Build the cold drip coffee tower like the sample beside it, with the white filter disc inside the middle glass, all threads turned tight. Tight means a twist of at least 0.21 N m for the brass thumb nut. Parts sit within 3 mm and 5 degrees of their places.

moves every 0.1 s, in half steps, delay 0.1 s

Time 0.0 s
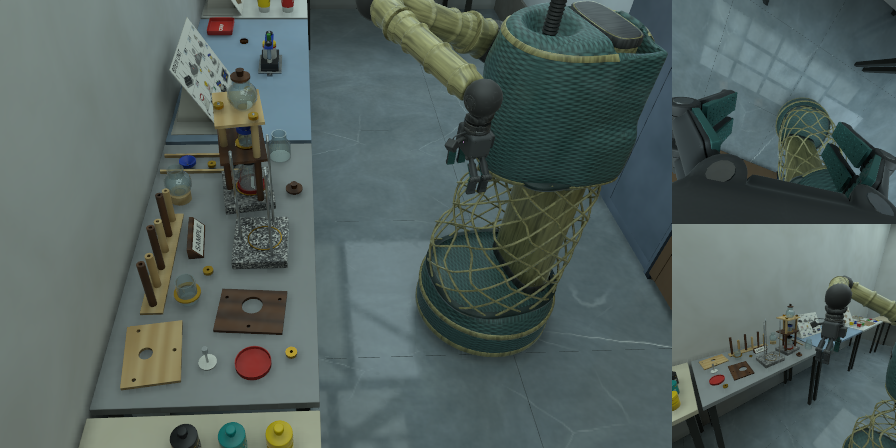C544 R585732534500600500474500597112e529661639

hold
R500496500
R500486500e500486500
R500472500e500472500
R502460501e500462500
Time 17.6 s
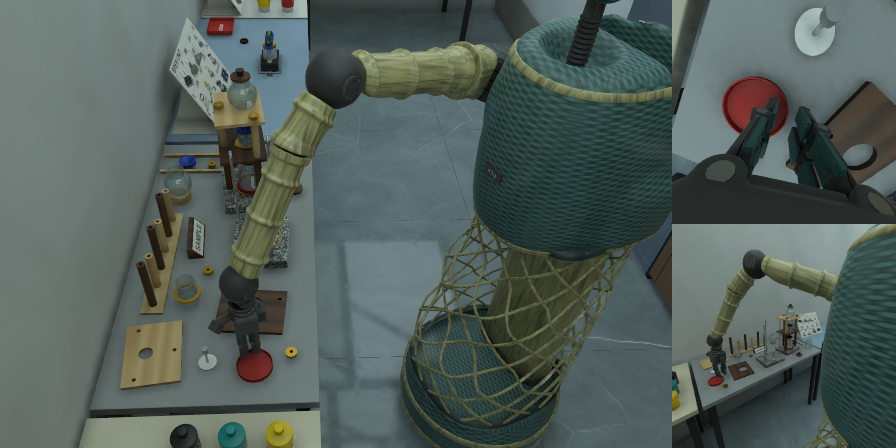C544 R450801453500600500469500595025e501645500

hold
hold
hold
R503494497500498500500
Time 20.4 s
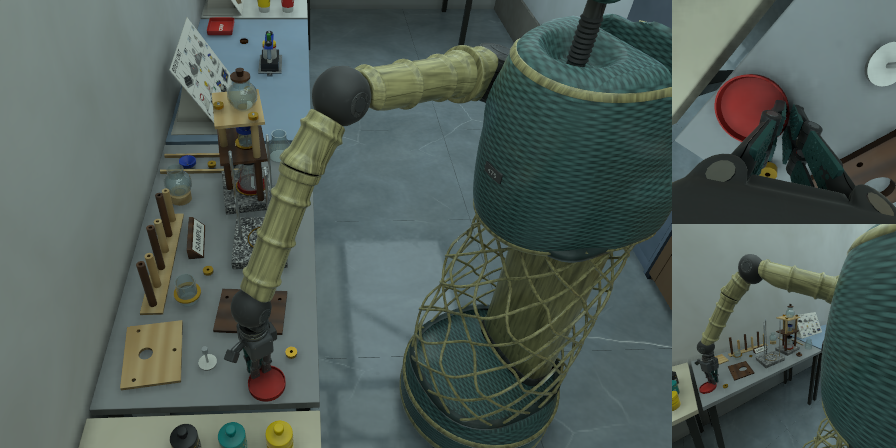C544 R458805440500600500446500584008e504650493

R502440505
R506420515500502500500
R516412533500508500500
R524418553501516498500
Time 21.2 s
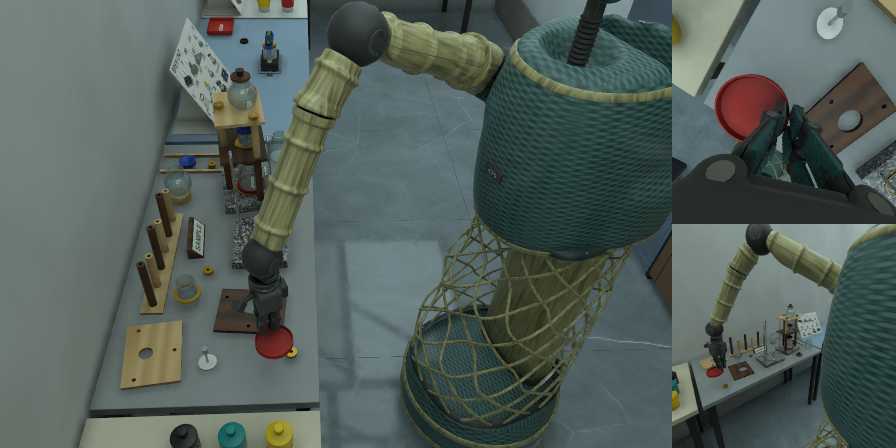C544 R466777458499600499465500594008e513616504

R538472600503542499500
R538478600503544499500
R536480599501546498500
R533482600500548500500
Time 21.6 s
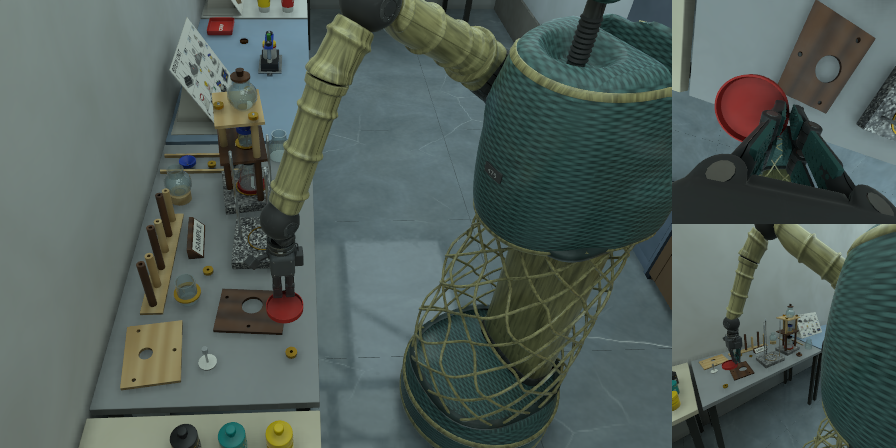C544 R474772479500600500497500600008e517605511

R531484601500548500500
R528486603503548499500
R526486604503548499500
R524488603501548498500
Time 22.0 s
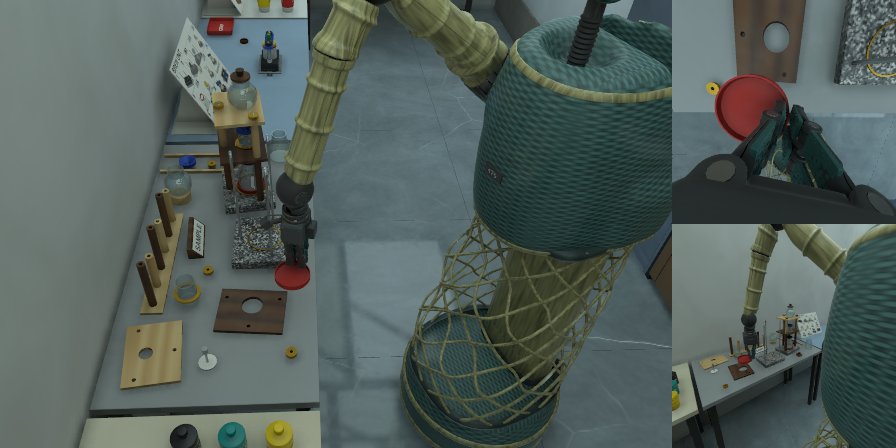C544 R481768501500600500533500595008e518597520

R519488606500550500500
R516488607500550500500
R513488606500548500500
R509490604503546499500
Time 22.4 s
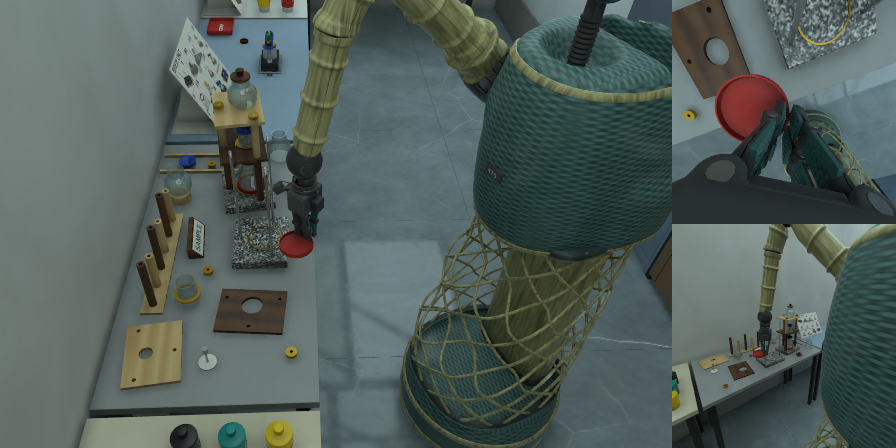C544 R485765527500600499568501573008e516591534

R499494603503546499500
R487498595502544501500
R468514574500538500500
R450532546500534500500
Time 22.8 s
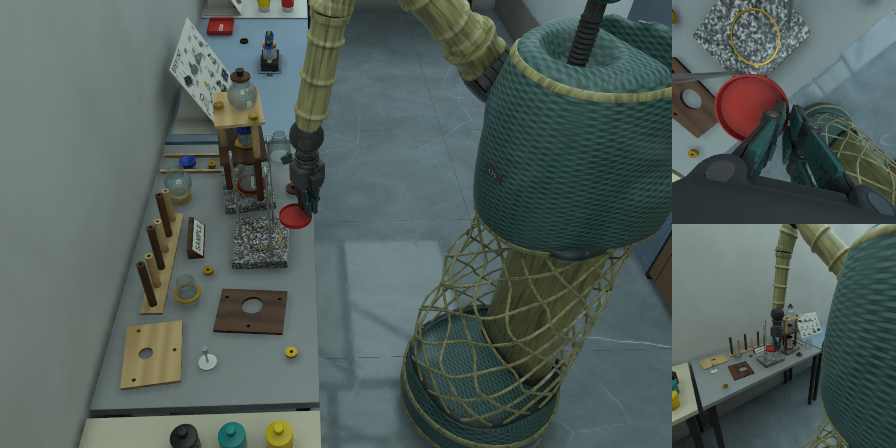C544 R484765545500600500586500550008e511591547

R432550519502536501500
R424564499502538501500e445570481
R428576488502538501500
R439582486499536502500
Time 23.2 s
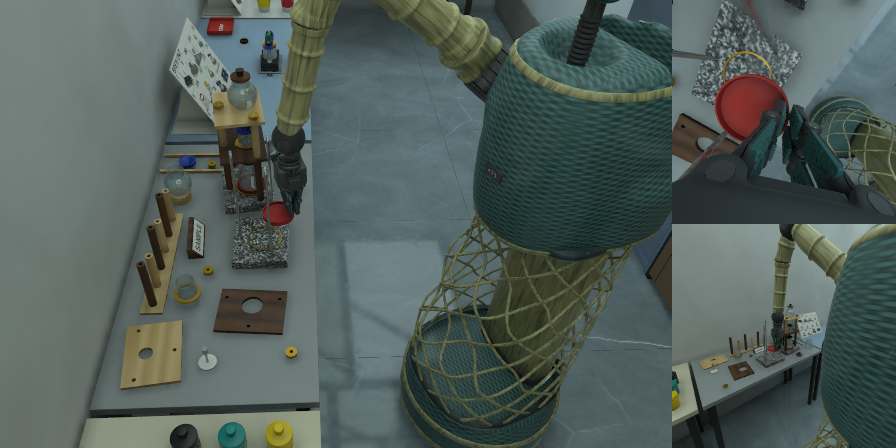C544 R469777549501600500597499525008e499606544

R458576488499528502500
R478560490499520502500
R494534494499510502500
hold
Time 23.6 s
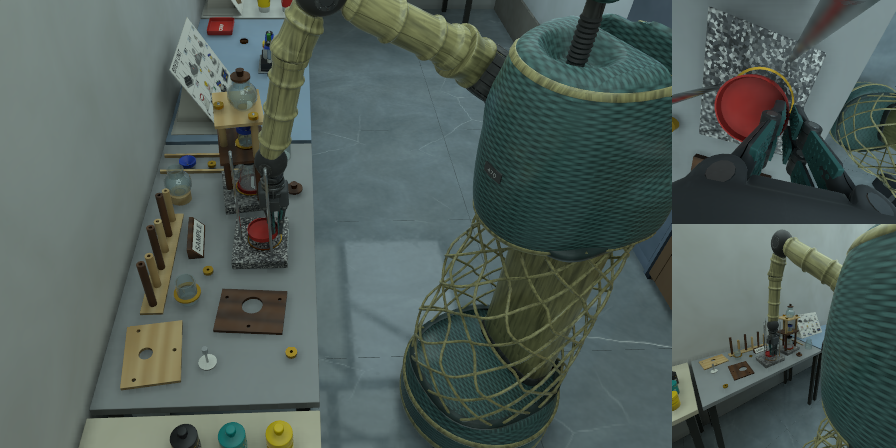C544 R461792547501600500600499505008e492618541

hold
hold
R503506503
R506512506
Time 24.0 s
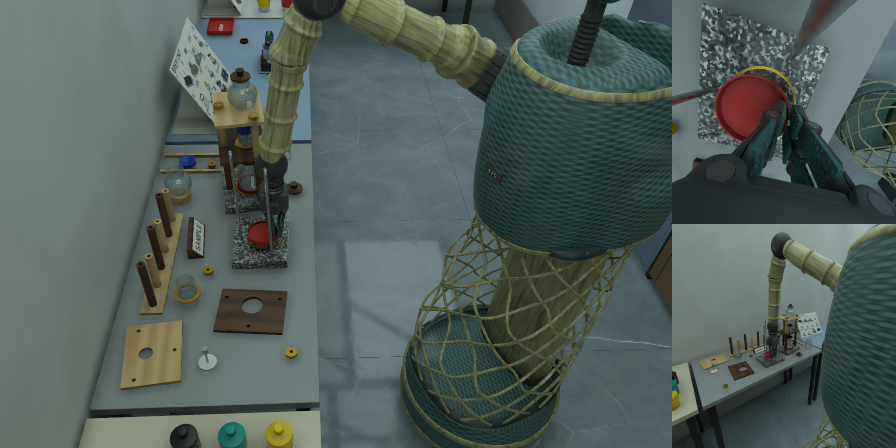C544 R461792547500600500600500505008e491619542

R506516506
R503518503
R502518501
R500516500
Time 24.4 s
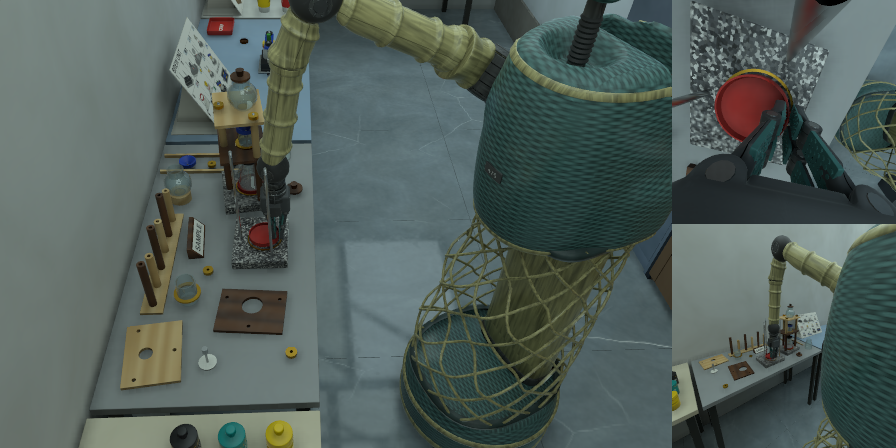C544 R462797549501600500600499505008e489622543

hold
hold
hold
hold
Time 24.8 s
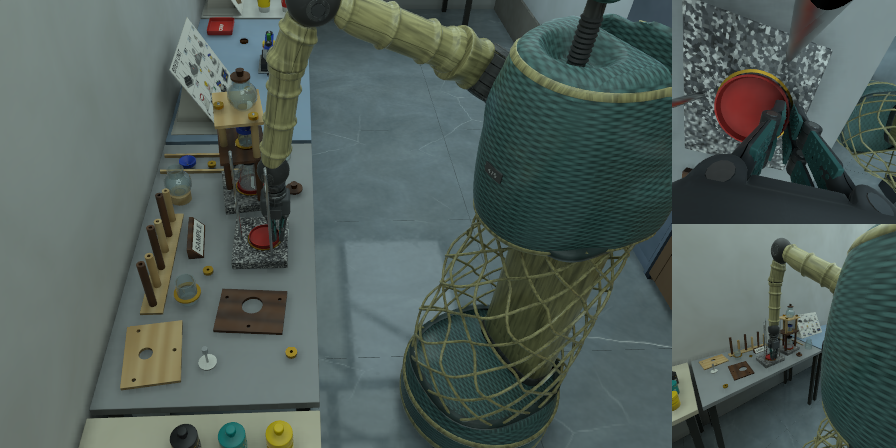C544 R462798549500600500600500505008e489623544

R503500499
R503500499500500500512
hold
hold
R500500500
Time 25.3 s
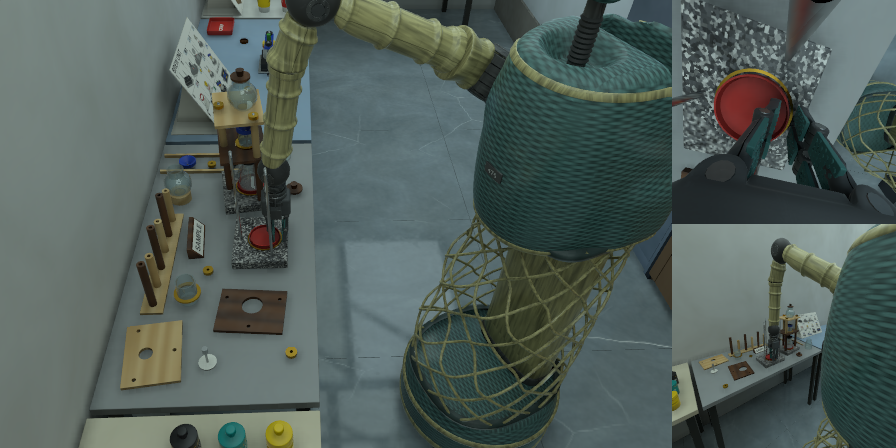C544 R462798549501600500600499505020e489623544

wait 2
R502468501
R504438501
R514418503
R529416508
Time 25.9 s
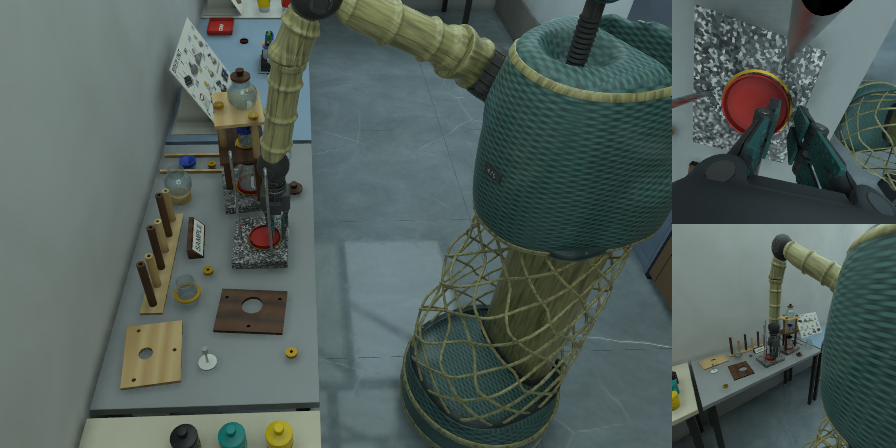C544 R463790549500600500600500505020e494613543

R547418518500494500500
R560424529500488500540
R563432545500478500540
R557438562500466500540
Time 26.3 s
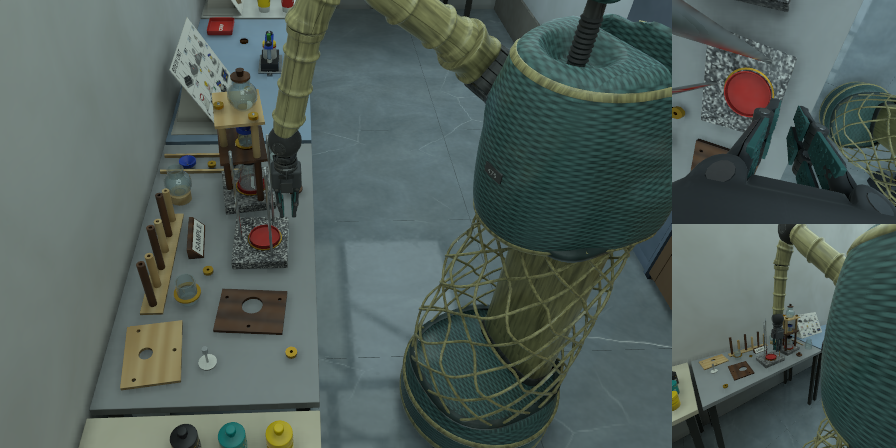C544 R473772554500600500599501512034e505596550

R541448579501460498530
R521460594503458499500
R501478602503454499500
R489494606501452498500
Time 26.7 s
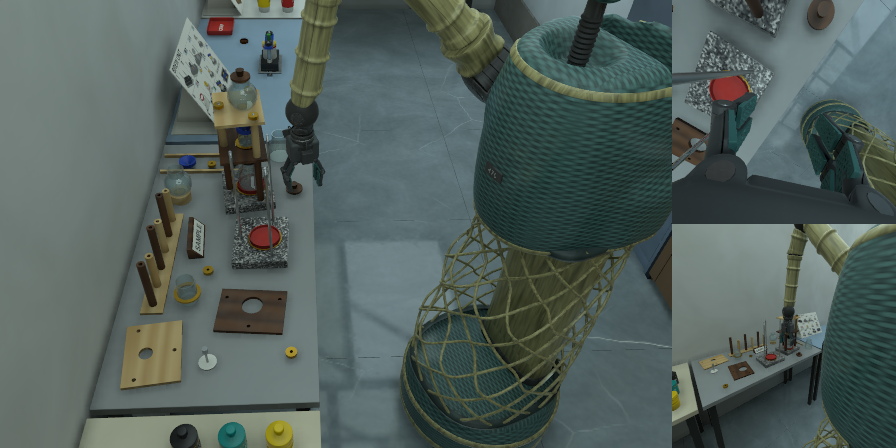C544 R481762571499600500591501541076e511587569

R480504607501450498500
R475512605502450501500
R471512604502450501500
R469512604502450501500
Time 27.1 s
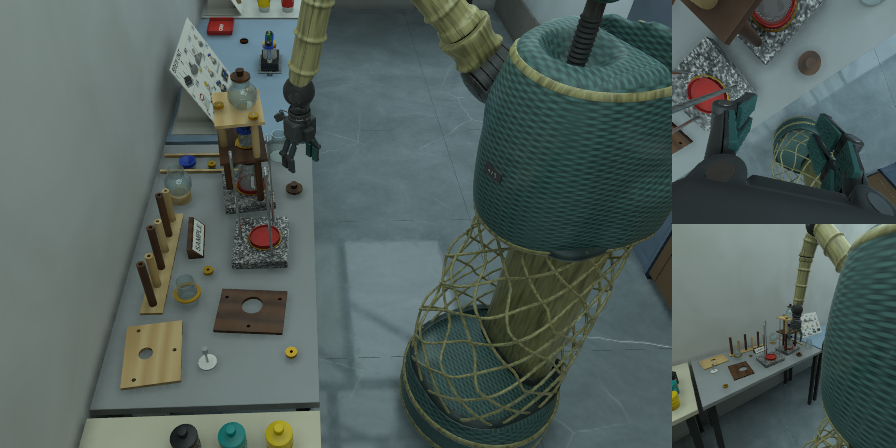C544 R477763594500600499570501572076e509590592

R469510604502448501500e504524601
R467510603502448501500
R465508602502450501500
R465508602502450501500
